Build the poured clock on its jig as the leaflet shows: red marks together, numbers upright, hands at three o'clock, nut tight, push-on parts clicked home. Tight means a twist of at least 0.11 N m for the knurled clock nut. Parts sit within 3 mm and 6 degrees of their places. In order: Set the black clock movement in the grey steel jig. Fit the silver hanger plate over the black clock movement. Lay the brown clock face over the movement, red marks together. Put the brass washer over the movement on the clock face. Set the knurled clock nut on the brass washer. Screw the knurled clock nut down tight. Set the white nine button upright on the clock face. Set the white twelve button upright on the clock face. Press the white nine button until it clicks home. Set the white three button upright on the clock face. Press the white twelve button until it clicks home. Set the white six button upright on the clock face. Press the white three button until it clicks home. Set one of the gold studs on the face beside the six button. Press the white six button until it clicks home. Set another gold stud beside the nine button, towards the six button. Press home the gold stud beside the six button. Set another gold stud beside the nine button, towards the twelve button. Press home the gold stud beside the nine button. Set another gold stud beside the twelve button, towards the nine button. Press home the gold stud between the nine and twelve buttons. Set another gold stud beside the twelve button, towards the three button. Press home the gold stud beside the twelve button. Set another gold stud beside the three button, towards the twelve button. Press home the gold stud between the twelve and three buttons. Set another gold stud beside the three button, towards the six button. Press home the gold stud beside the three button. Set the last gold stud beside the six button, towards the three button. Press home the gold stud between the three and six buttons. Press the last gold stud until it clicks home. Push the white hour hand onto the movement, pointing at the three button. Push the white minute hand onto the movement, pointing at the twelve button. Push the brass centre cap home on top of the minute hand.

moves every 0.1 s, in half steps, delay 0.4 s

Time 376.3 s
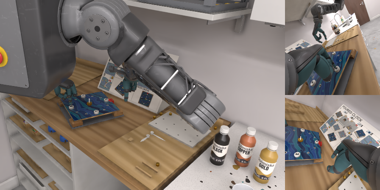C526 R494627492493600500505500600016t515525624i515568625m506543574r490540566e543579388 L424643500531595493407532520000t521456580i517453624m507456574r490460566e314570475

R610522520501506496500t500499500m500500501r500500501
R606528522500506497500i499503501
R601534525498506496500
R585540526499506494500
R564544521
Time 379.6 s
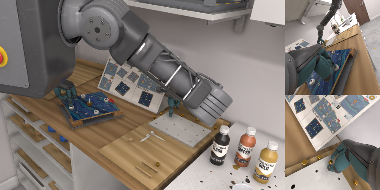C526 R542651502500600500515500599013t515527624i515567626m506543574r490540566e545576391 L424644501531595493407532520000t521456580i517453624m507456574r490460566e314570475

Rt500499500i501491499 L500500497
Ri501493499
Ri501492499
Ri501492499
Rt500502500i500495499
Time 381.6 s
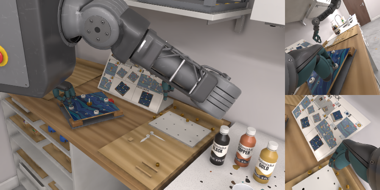C526 R531630503500600500512500599000t515537624i517550625m506543570r490540562e549570390 L422645501534594493408535520000t521456580i516448626m507456574r490460566e313572472

Rt500504498i500495498m500500497r500500497 Li501506498
Ri500495499m500500497
R500500497m500500497r500500497 L500500497500500500500i501506498
Rm500500497r500501498
Rr500501498
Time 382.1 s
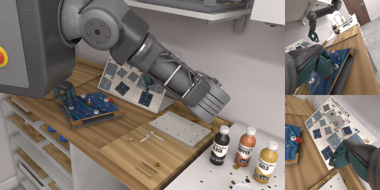C526 R512623504500600500508500600000t515541624i517552625m506544573r490540565e545576395 L423645501533594493408534520000t521456580i517451625m507456574r490460566e314572473

Rt501505499m500500498 L502502501i500499500
hold
R501502498500504500500t501504499i501498499 L500500500
R506500495500510500500t501498499i500504500m500500502r500499502 L503496500
R511502488500518500500t500490500i499513501m500500505r500499504 L503494500
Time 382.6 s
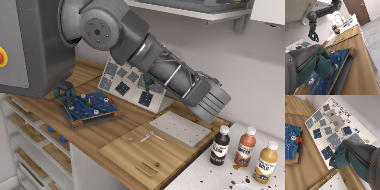C526 R512623504500600500508500600000t515540624i517551625m506544569r490541561e545576395 L423645500533594493408534520000t521456580i518455623m507456574r490460566e314572473

R516506482500528500500t500488500i497520502m500500506r500499505 L503496500
R521514476500536500500i498514499
R524522471500544500500
R528534466500550500500
R528546466500552500500i500501500
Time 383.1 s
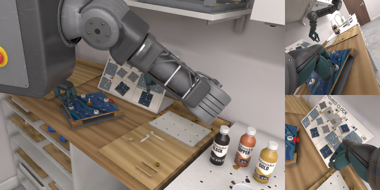C526 R514623502500600500517500599000t515535624i516556627m506543571r490540563e545576394 L424644500533594493408534520000t521456580i518455623m507456574r490460566e314571473

R527558470500548500500 L500500500
R521568478498536499500
R514566485498524499500
R506554492500512500500
R502536497
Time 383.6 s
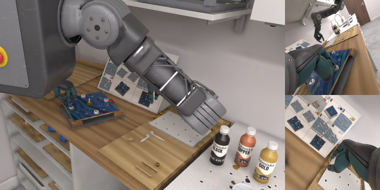C526 R520631494500600500555500584014t515527624i515567625m506544574r490540566e541581388 L424644500533594493408534520000t521456580i518455623m507456574r490460566e314571473

hold
R500504500
hold
hold
hold
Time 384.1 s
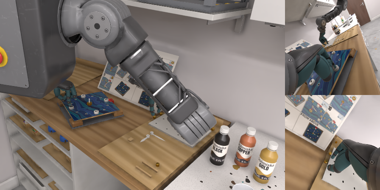C526 R523645491500600500567500574014t515526625i515567625m506544574r490540566e535588386 L424644500533594493408534520000t521456580i518455623m507456574r490460566e314571473

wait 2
R501508506
R500516510
R498524513
R496526512
R494524508e493508512
R496518505
hold
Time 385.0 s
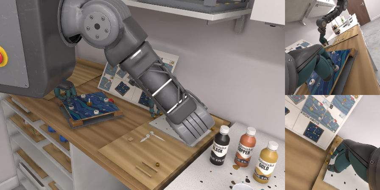C526 R523647493500600500567500574014t515526625i515567625m506544574r490540566e534588387 L424644500533594493408534520000t521456580i518455623m507456574r490460566e314571473

hold
hold
hold
hold
hold
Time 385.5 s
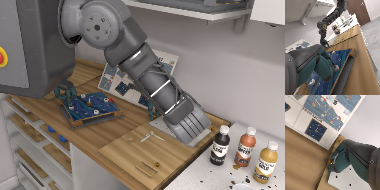C526 R522651494500600500567500575014t515526625i515567625m506544574r490540566e532590389 L424644500533594493408534520000t521456580i518455623m507456574r490460566e314571473

hold
R500504500t500506500i500495500
R498506499
Ri500495500
Rt500505500i500495500
Rt500505500i500495500
Ri501495500
Rt500502499i500497499
Rt500506498i501493498m500500498r500500499
Rt501509497i502491497m500500497r500500497
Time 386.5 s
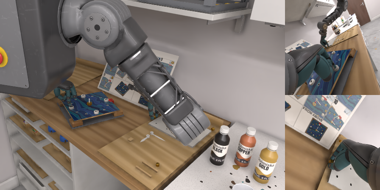C526 R522652494500600500567500575004t515533625i515561626m506544574r490540566e532590389 L424644500533594493408534520000t521456580i518455623m507456574r490460566e314571473

hold
Rt501510497i501491497m500500497r500500497
Rm500500497r500500497
Rm500500497
Rm500500497r500500497 L498506499
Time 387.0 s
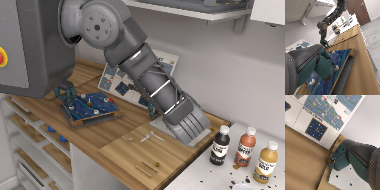C526 R522652494500600500567500575002t515535624i516559626m506544572r490540564e532590389 L424644500533594493408534520000t521456580i518455623m507456574r490460566e314571473

R500498500 L497514498
R498490499m500500497r500501497 L494522495
R494478498 L490528493
R478470496498496499500m500500497r500501498 L487536490
R458468493498490499500 L486542489
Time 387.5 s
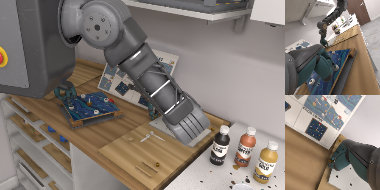C526 R522652494500600500567500575002t515535624i516559626m507544568r490540560e532590389 L424645500533594493408534520000t521456580i518455623m507456574r490460566e314572473

R430472490500484500500m500500497r500501499 L486544489i499498501
R412476487500480500500 L487542490
R398480489500478500500e483514512 L493534492i499498501
R393482493500476500500e480518520 L502522494i500499500
R392484497499474502500 L510510497
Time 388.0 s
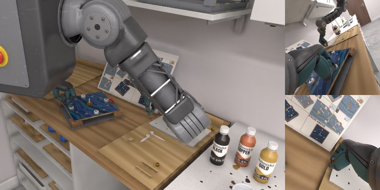C526 R516646494500600500563500577002t515535624i516559626m507544565r490542557e532590389 L423645500535593493409536520000t521456580i517453624m507456574r490460566e313573472

R388490499499474502500 L512500501i499500500
R389490505500474500500 L509492502i500501500
R390494507500472500500 L503482502
R390496513500472500500 L496470509500500503500i500501500e492474511
R390498517499472502500 L487464520501498506500
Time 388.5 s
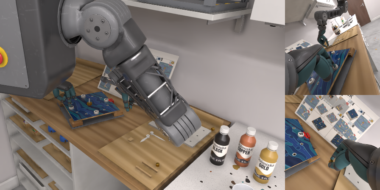C526 R489641493500600500546500589002t515535624i516559626m507544563r490542557e528594392 L423645500534594493408534520000t521456580i517452624m507456574r490460566e313573472

R389500522499472502500e452516551 L476464539501496508500
R391502526500472500500e452512554 L465466556503494512500
R393504530500472500500 L455472574502492517500
R395504534502470501500 L451478583503492520500
R401506536500472503500 L447486588503492520500
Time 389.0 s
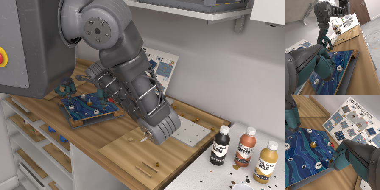C526 R461640496500600500523500597002t515535624i516559626m507544563r490542557e516601402 L422639503531595494407531519000t521456580i517453624m507456574r490460566e312568475

R409510535500474500500 L448490586503492520500
R422510534500478500500 L448494586503490520500e513476522
R438512529502482501500 L451496583503492520500e519478524
R459512522500488503500 L458498573502492517500e520482523
R475512514499492502500 L467500558500494513500
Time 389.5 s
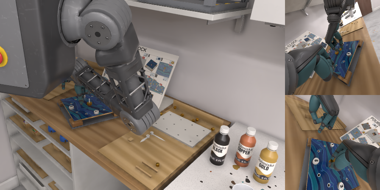C526 R434641504500600500498500600002t515535624i516559626m507544563r490542557e502603416 L410633523517599498402517513000t521456580i517453624m507456574r490460566e312560479

R488508506500496500500 L474502541500496510500
R496504502 L481502528501498508500
L491502516
hold
hold
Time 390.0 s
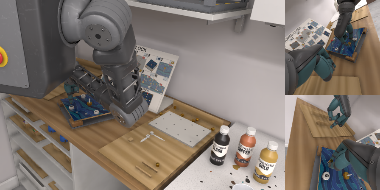C526 R422644510500600499486501599002t515535624i516559626m507544563r490542557e493603424 L398633542502600500400502507000t521456580i517453624m507456574r490460566e316556484

hold
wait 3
R502504501
R502506501
R503506500
R503504500
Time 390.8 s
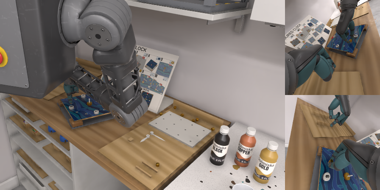C526 R421644510500600500486500599002t515535624i516559626m507544563r490542557e493603425 L397633545499600500400499506000t521456580i517453624m507456574r490460566e318556485

R502504501
R500506500
R500506500
R500506500
hold
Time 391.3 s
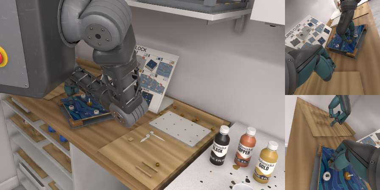C526 R422645510500600500486500599002t515535624i516559626m507544563r490542557e493603424 L397633545500600500400499506000t521456580i517453624m507456574r490460566e318556485

R500502500
hold
hold
hold
hold
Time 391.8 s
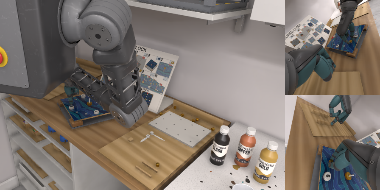C526 R422646510500600500485500599002t515535624i516559626m507544563r490542557e493603424 L396633545499600500400499506000t521456580i517453624m507456574r490460566e318556485

hold
R500502500t501504499i501495499
R500504500t500499500i500499500
R500502500t500498500i500502500
R500500500t499497500i499505500 L502500497
R501488498t500494500i499509500m500500502r500499502 L510498487500498497500
R503474500t500493500i499509500m500499507r500499505 L518496473499498492500
R516458499500504500500t500496500i500505500m500499506r500498506e516494505 L528494456500498487500
R534450498500508500500i500501500r500499506 L540498443500498483500
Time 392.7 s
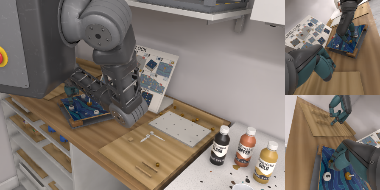C526 R422646510500600500486500599004t516533625i516559626m507544563r490542557e493603424 L397633545500600500400499506000t521456580i517453624m507456574r490460566e318556485

R562452494500514500500m500500502r500499505 L552502427498496479500
R584460491500518500500m500500502 L559508414498496476500
R600470490500522500500 L561514411499496474500
R604478491500524500500m500500502 L561524416499496474500e489530474
R607486490500526500500m499500502 L549534432498496479500e498532479
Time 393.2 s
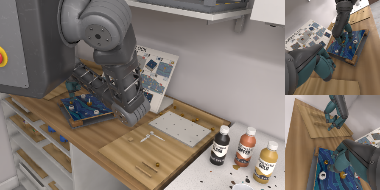C526 R425639510500600500488500599014t515526625i515568626m507543569r490540563e496602425 L402632536508600500400508505000t521456580i517453624m507456574r490460566e314557482

R607490490500526500500m499500502 L535542446499498484500e504536481
R609494491498526499500m500500502 L524542468500500490500e508534486
R609498491498524499500e554484465 L512536484
R609500491500524500500m500501502e552480464 L502520497501500498500
R608502489500526500500e547480460
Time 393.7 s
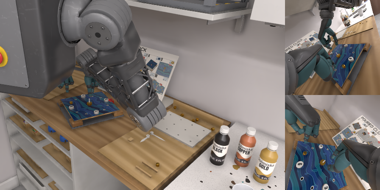C526 R450631507500600500508500600014t515527625i515568626m507543571r490540566e509601416 L418636515528596500404528501000t521456580i517453624m507456574r490460566e310563476

R608506489500526500500
R607506490500524500500
R609510491501524498500
R607512490500526497500
R607516490498526499500 L500500500
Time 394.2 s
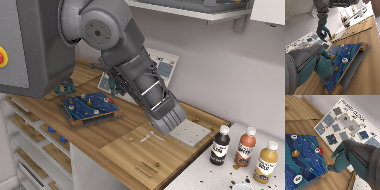C526 R478631505499600500530500596014t515527625i515568626m506543574r490540566e522597406 L421643511532595500405532501000t521456580i517453624m507456574r490460566e311569473

R607518490500524500500e530476473
R604522491500524500500e528478476
R599528491500524500500e520484480
R582532494500520500500
R568534493500516500500
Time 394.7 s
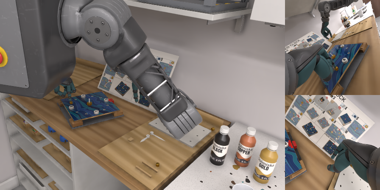C526 R505634502500600500550500587014t515527625i515568626m506543574r490540566e530592397 L421643511532595500405532501000t521456580i517453624m507456574r490460566e311569474

R544532495
R524528498501506498500
R508518499
hold
hold
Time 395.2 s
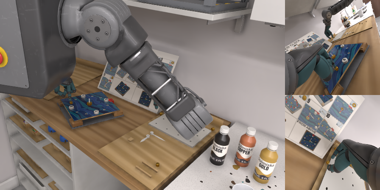C526 R528641500499600500565501576014t515527625i515568626m506543574r490540566e535588392 L421643511532595500405532501000t521456580i517453624m507456574r490460566e311569474

R500500500
hold
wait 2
R498508506 L500504500
R497516510 L500508500
R495524514
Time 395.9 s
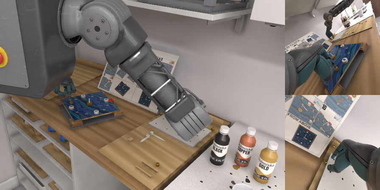C526 R532645499500600500567500574014t515527625i515568626m506543574r490540566e534589391 L421643511532595500405532501000t521456580i517453624m507456574r490460566e311569474

R494526511
R494522508
R496516505
R498508503
hold
hold
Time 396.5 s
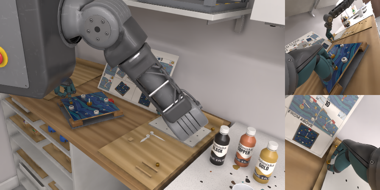C526 R531650502500600500567500574014t515527625i515568626m506543574r490540566e531591394 L421644511532595500405532501000t521456580i517453624m507456574r490460566e312569473

R501500498
hold
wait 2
R500504500t500506500i500494500
R501506498
Ri501494500
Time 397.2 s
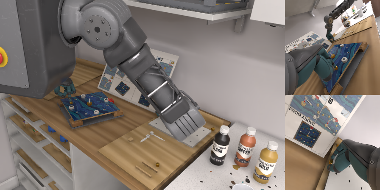C526 R530651502500600500567500574014t515527625i515568626m506543574r490540566e531592394 L421644511532595500405532501000t521456580i517453624m507456574r490460566e312569473

Rt500505500i501493500
Rt500505500i501494500
Rt500505500i501494500
Rt500503499i500495499
Rt501507497i501491497m500500498r500501498
Rt501509497i501490496m500500497r500500497
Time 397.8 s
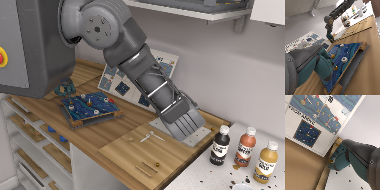C526 R530652502500600500567500574004t515533625i516560626m506544574r490540566e531592394 L421644511532595500405532501000t521456580i517453624m507456574r490460566e312569473

Rt501512496i502490496m500500497
Rt501512497i502490497m500500497r500500497
Rt501511497m500500497r500500497
R500498500m500500497 L500502500
R500490500i501489496m500500497r500500497 L498506499
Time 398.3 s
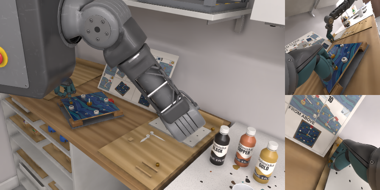C526 R530652502500600500567500574002t515533625i516557626m506544572r490540564e531592394 L421644511532595500405532501000t521456580i517453624m507456574r490460566e312569473

R497478500 L497514498
R483466502500496500500m500500497r500501497 L494522495
R466460505500494500500 L490532493
R443460510500490500500 L487538490
R423464513497486500500i502489497m500500497r500501499e490506523 L487544488
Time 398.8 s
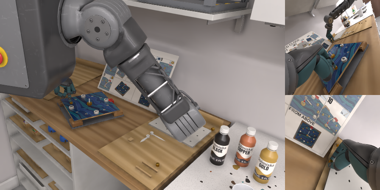C526 R530651502500600500567500574002t515534625i516558626m506544568r490540559e531592394 L421645511532595500405532501000t521456580i517452624m507456574r490460566e312570473

R408468513497482500500e486510529 L487546488
R402474514500480500500e479516532 L488542489i500501500
R395482514500480500500m500501499r500501499e470522533 L494534491
R394486515500480500500e465520536 L499524494
R394488515500480500500 L507512498i501505499
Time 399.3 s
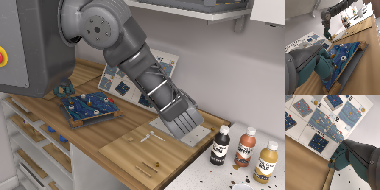C526 R517641505500600500561500579002t515534625i516558626m506544564r490542557e530592396 L420646511535594501406535501000t521456580i517450625m507456574r490460566e311571471

R395490517500480500500 L510500500i501506498
R394494515499480502500 L507492500i501505498
R394496518499480502500 L503482502i501504499
R394500518500480500500 L497472510500500503500i500499500
R393500520500480500500e452508544 L490466520499500504500i500499501
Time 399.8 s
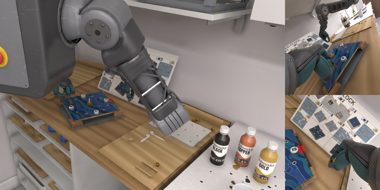C526 R491637509500600500546500589002t515534625i516558626m506545563r490543556e523596405 L420645511533594500406533501000t521456580i517450625m507456574r490460566e311571472

R393502520502480501500e450506543 L481464538500500507500i499498501
R394506518502480501500e447506540 L472466557500502513500i499500500
R394510518500480500500e443504540 L467472575501504516500i500499500
R394510518500482500500e443500540 L464478585501504518500
R400512517499482502500 L460484590500502520500i500498501
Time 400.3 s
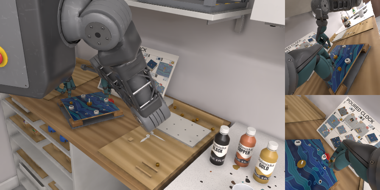C526 R463636514500600500529500596002t515534625i516558626m506545563r490543556e510600416 L420639514531595500405531501000t521456580i518453624m507456574r490460566e311567474

R408516516500482503500 L459488589500502520500e535476536
R423520513502486501500 L460492587500502520500
R439520512502488501500 L462494584501504518500
R460522507500492500500 L468500573501502516500
R478522503 L474502558500502513500
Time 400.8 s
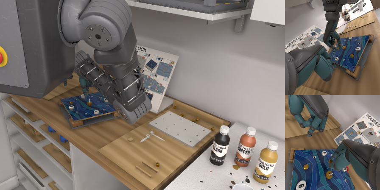C526 R436639519500600499513501599002t515534625i516558626m506545563r490543556e496601426 L410633534516599500401516503000t521456580i518454624m507456574r490460566e315561481

R490514500500498500500 L480502543500502510500
L486502529501502508500
Rt502510497 L494502515502500504500
hold
L500502500
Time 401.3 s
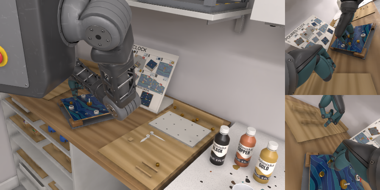C526 R425644521500600500505500600002t515534625i516558626m506545563r490543556e487600431 L401633553502600500400502506000t521456580i518453624m507456574r490460566e326558488

hold
hold
hold
hold
R502504501
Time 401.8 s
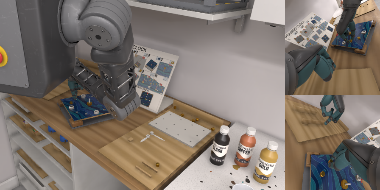C526 R424644521500600500505500600002t515534625i516558626m506545563r490543556e487600431 L400633556500600500400500506000t521456580i518453624m507456574r490460566e329558490

R500506503
R502506501
R502504501
R502506501
R500508500
R497506500
hold
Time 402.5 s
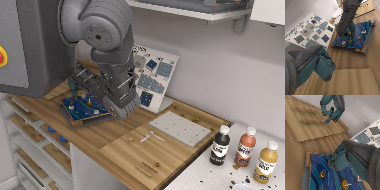C526 R425645522500600500505500600002t515534625i516558626m506545563r490543556e487600431 L400633556500600500400500506000t521456580i518453624m507456574r490460566e329558490

R500502500
hold
hold
hold
hold
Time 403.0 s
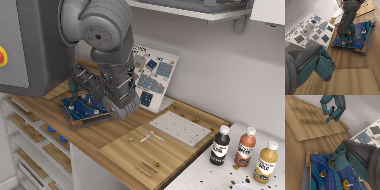C526 R425646522500600500505500600002t515534625i516558626m506545563r490543556e487601430 L400633556500600500400500506000t521456580i518453624m507456574r490460566e329558490

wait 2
Rt501505499i500494498
R500504500t500499500i500499500 L501500498
Rt500498500i500502500 L508496489500500497500
R501500498t500497500i500505500 L518494473500498493500
R501488498t500492499i499513499m500500502r500499502 L529496454500498487500
R504472498500502500500i499512499m500497504r500499505 L540498440499498482500e464506481
R522456497500508500500t500497499i499507499m500500505r500499505 L552502427498498479500
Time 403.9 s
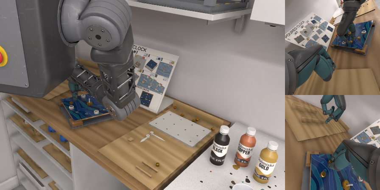C526 R425646522500600500505500600004t515532625i516557626m506545563r490543556e487601430 L400633555500600500400500506000t521456580i518453624m507456574r490460566e329558490

R546452489500514500500t500501500i499500500m500499507r500499505 L557506418500496477500
R574458478500524500500i500498500m500500506r500499505e543504480 L560516413499496474500
R596468472500532500500m500500502r500499505 L558524416499496474500
R607474470500534500500m500500502 L550534430498496479500
R610480470498536499500i500499500m500500502 L538542446499498484500
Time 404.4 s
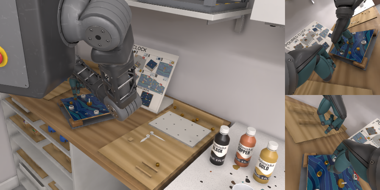C526 R428640521500600500508500600017t515525624i515569625m506544567r490542560e488601430 L410632541514599500401514504000t521456580i518453624m507456574r490460566e321559486

R612486471498536499500m500500502 L523542470500498490500
R612488471498538499500m500500502 L511534486
R613492469500538500500e546498459 L502520497500500497500
R611494468500536500500e546494459
R613496469500536497500e543494460 L500502500
